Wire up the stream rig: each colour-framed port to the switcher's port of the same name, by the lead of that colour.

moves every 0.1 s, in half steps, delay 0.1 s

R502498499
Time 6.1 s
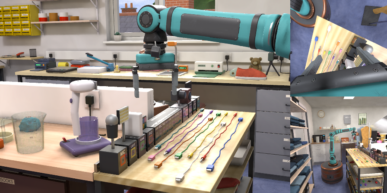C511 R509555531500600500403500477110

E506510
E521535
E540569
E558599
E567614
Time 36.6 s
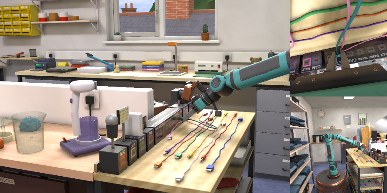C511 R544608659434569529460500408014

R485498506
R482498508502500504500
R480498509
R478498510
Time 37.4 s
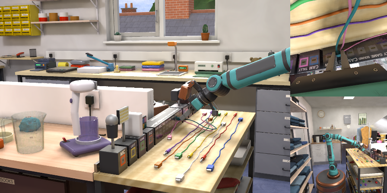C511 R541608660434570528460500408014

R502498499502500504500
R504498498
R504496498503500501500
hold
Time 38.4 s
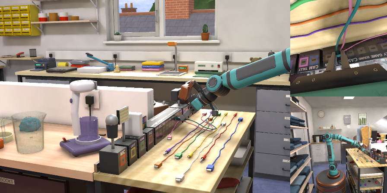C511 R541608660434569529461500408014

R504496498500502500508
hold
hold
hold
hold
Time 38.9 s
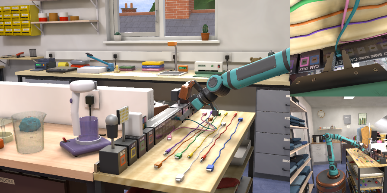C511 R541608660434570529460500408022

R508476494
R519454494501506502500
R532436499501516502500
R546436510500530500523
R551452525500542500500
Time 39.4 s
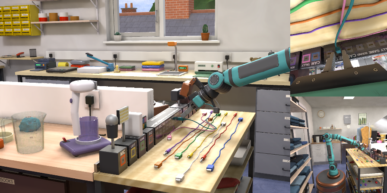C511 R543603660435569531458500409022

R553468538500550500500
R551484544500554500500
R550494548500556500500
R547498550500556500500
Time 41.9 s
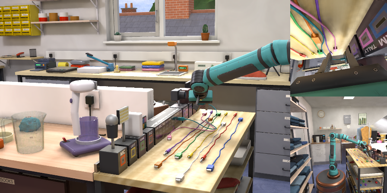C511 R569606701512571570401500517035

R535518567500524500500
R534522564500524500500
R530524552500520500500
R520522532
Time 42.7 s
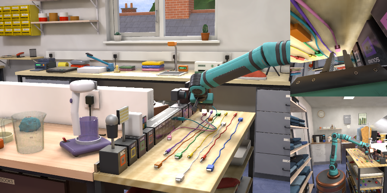C511 R576612714523571567406500533027

R504518505
R503508501
R502502499
hold
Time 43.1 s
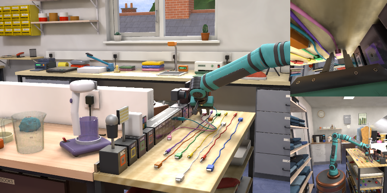C511 R576616715523571567406500533027

R502498499500500500473
hold
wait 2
R499498498
hold
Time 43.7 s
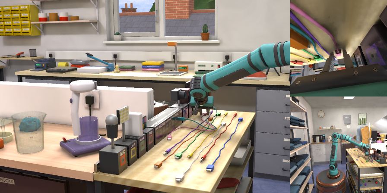C511 R576616715523571567406500533023

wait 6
R501498497
hold
hold
R507476495500492500500
R512454492500484500500
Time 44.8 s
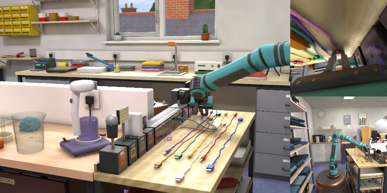C511 R576616715523571567406500533016

R515434489500472500500
R516430484500462500500
R508442483501452502500
R502458481500448502500
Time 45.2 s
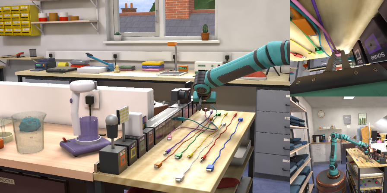C511 R578609714516571569402501522016

R497472480500444502500
R494480480502444500500
R492486480502444500500
R491488479502444500500
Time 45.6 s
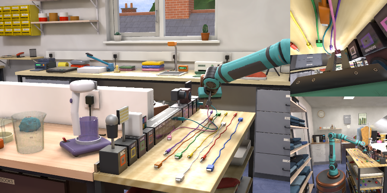C511 R578604711496571570400500494016

R491492479500444502500
R489492475500444502500
R489492474499444502500
R488492470500444500500
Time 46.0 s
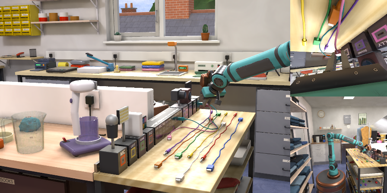C511 R576603708476571566406500465016

R485492465502442501500
R482494458502442501500
R480494449502442501500
R476494439500442500500
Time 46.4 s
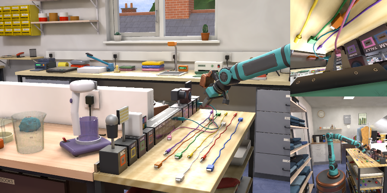C511 R574602703457571556420500440016

R472496432500444500500
R466500427500444500500
R456510435498448501500
R449518450498456501500
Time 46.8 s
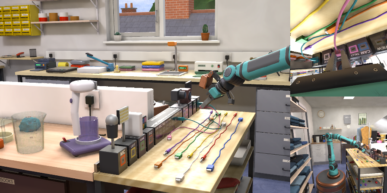C511 R570602694443571542441501419016

R447524472498468501500
R450528491
R462522501501490502500
R475514503
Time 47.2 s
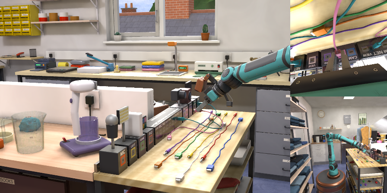C511 R562605688436571529458500409016

R487508501
hold
hold
hold
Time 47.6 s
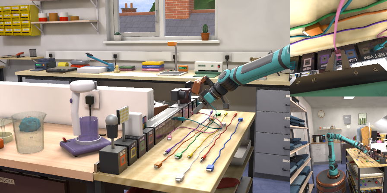C511 R559608689435570529460500408016

hold
R490498502
R481498506
R477498508
R481498506
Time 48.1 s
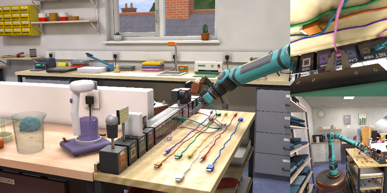C511 R558608689435570529460500408016

R486498504
R489498505
R487498506501500502500
R482498508
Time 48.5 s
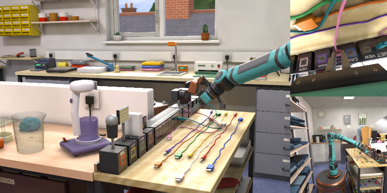C511 R555608690435570529460500408016

R478500510502500504500
R473500512
R474500511
hold
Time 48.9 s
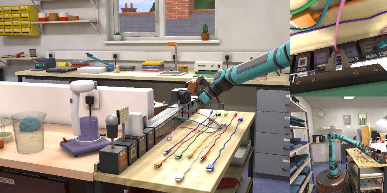C511 R553608691435570528460500408016

R492498501
R501498497503500501500
R503498497
R503498497500500500500
hold
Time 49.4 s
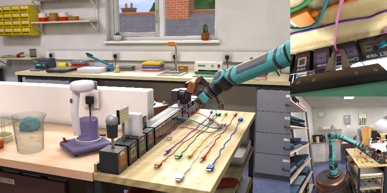C511 R553608691435570529460500408016

hold
hold
hold
R501498497500500500510
R501498497500500500508
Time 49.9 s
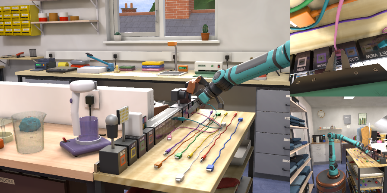C511 R553608691435570529460500408016

hold
hold
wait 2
R511476495500498500500
R519456488500496500500
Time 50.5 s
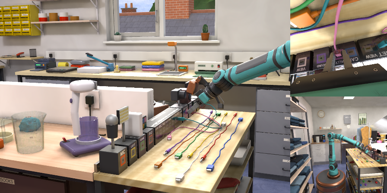C511 R553608691435570529460500408024

R522438464500486500500
R520436439500474500519
R508452414500462500500
R498468398500454500500
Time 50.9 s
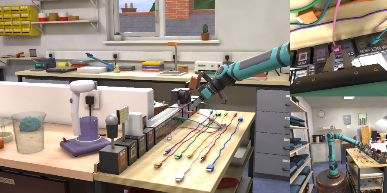C511 R556601687433570525465500406027

R489486388500450500500
R483496385500448500500
R478500384500446500500
R473502386500446500500
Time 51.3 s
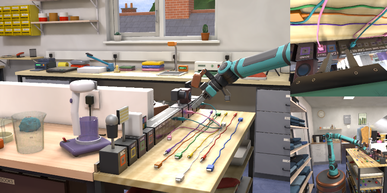C511 R555597672430570509488500401043

R467502389498444500500
R460502391498446500500
R454502393498446500500
R451504394498446500500
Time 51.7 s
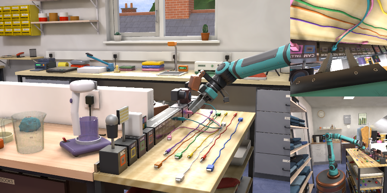C511 R550598655430571489516501401043

R447508393500446500500
R445514393498446499500
R443524398500450500500
R444534407498456499500
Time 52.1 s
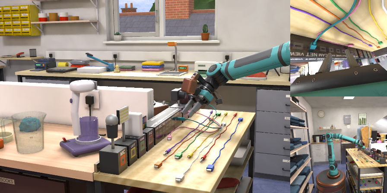C511 R543599639436571470543501410043

R451538424499468502500
R461534442499476502500
R476522464
R489512482
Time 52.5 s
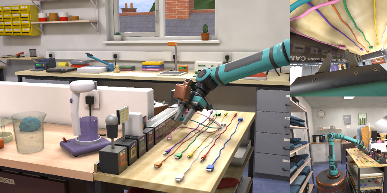C511 R535604627443571458560500420043

hold
hold
hold
R487514484500504500487
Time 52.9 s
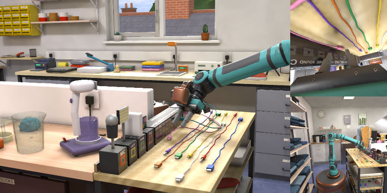C511 R533606625444571456562501422043

R473528473500510500500
R461540462500512500500
R459542461500514500500
R467536468
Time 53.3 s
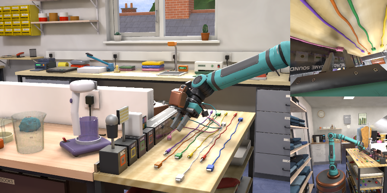C511 R529610621443571459559500419030

R476530478500506500500
R488522489
R496514495
R503506495
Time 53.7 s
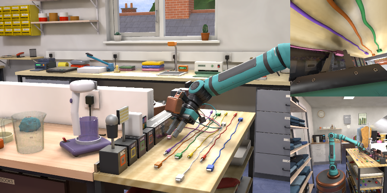C511 R525615618441571461556500417030

R510502492
R515502488
R522502486
R524502485
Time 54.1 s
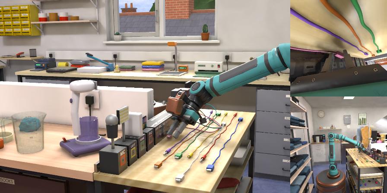C511 R526615617441571461556501417030

R526502483498500499506
R522502486
R518500488498500499511
hold
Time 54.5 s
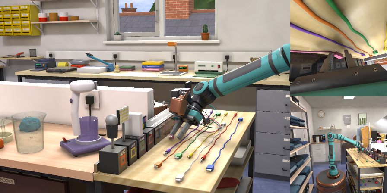C511 R530615615441570461556501417042

R508498496
R505486496
R504476498499498497504
R505468503501488498500
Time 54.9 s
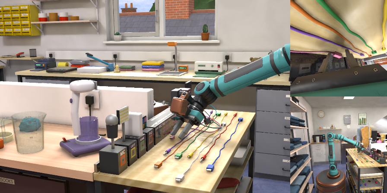C511 R530615614441570461556500417046

R508470510500478500500
R509474516500472500500
R509482514500474500500
R506484512500478500500
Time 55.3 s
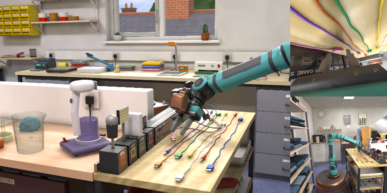C511 R531611616445571455564500423046

R505488507500484500500
hold
R501494501500494500500
hold
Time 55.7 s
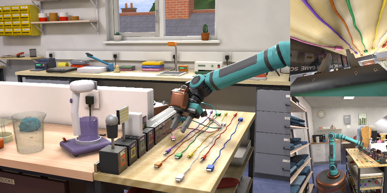C511 R532609617449571451570500429046

R503498500
hold
hold
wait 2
R492504489500500500497
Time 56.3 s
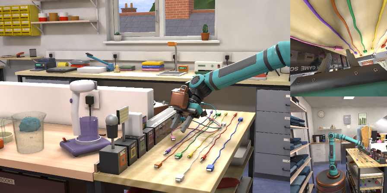C511 R532609617450571450571500429046

R482510479500502500500
R475516472
R475518469
R480518475
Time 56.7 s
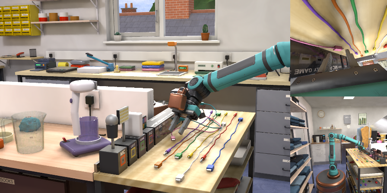C511 R529611615450571450570500429043

R486520480
R491516489
R497512494
R504506499500490500500
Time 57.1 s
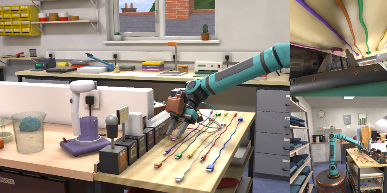C511 R526614612450571451570500429043

R513502498500478500500
R517500500500466500500
R521500499500460500496
R523498499500458500500
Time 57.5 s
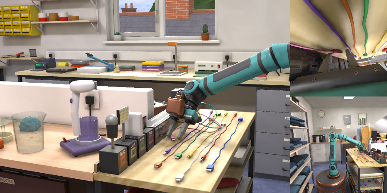C511 R528615612455571445577500437043

R522498499500462500500
R516496499500472500500
R510498501
hold
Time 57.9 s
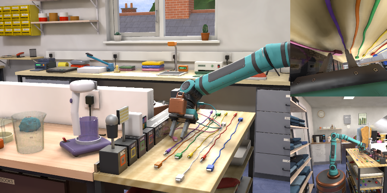C511 R530615612466571438588500452039

R504498500499498498489
R502498499
hold
hold
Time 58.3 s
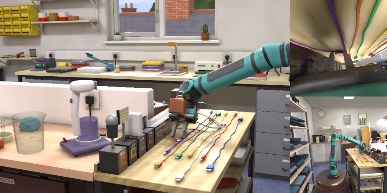C511 R531615612468571437589500454028

hold
R502498499501500502489
hold
R502498499
hold
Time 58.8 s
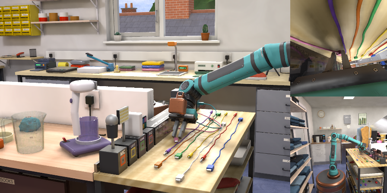C511 R531615612467571437589500454017

hold
hold
R502494499500500500504
R501490497500500500520
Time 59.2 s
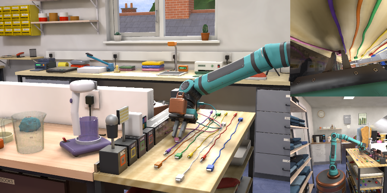C511 R531615612467571438589500454017

R500488491500498500500
R500492482500494500500
R497498472500490500500
R496502466500488500500
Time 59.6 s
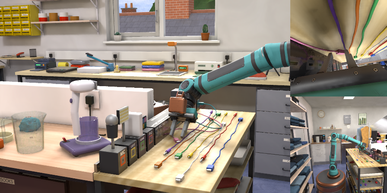C511 R531614611468571437589500455037

R496504473500490500500
R499504483
hold
hold
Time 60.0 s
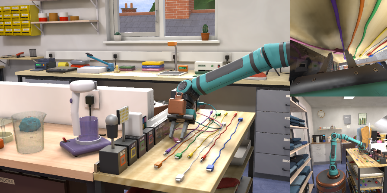C511 R530615607471571436591500459037

hold
R502498499498500501480
hold
hold
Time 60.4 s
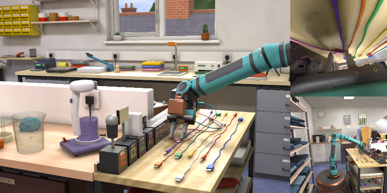C511 R530615606472571435592500460025

hold
R502500499
R502502499
R502502499500500500491
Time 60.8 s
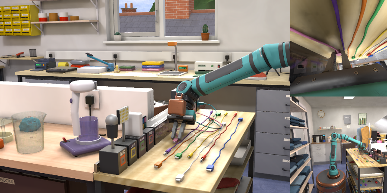C511 R530615606471570435592500460018

R502502499500500500491
R502500499502500499492
R502500499502500499492
R502500499502500499492
hold
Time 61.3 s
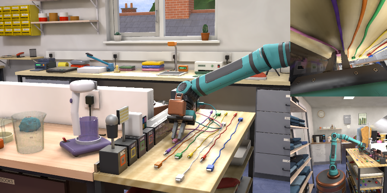C511 R530615606472571435592500460015

R502500499500500500500
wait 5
R508482492500508500500
R516462486500516500500
R524442481500528500500
R530432479501538502500
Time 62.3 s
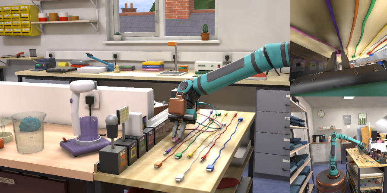C511 R531613605469571436590499456015

R532440484501546502500
R532454491501550502500
R532468498500552500500
R532478503500554500500
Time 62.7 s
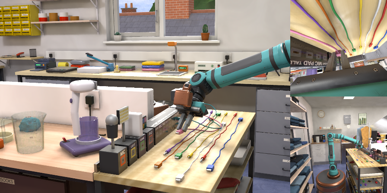C511 R535605603455571445577500436015

R531482505500554500500
R533486507500554500500
R530490508502554501500
R530490510502554501500
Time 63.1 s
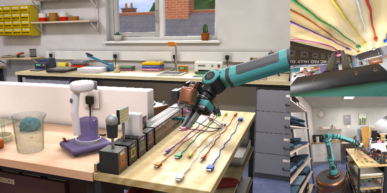C511 R540602604442571460556499417015

R526492512502554501500
R524492515502554501500
R519494517500554500500
R514496520500552500500
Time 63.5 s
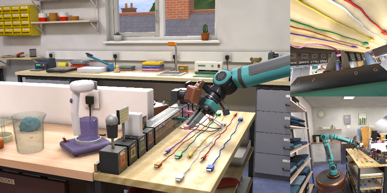C511 R543601606433571478531500405015

R509498526500552500500
R502498531502552500500
R497500534502554500500
R491502537502554500500
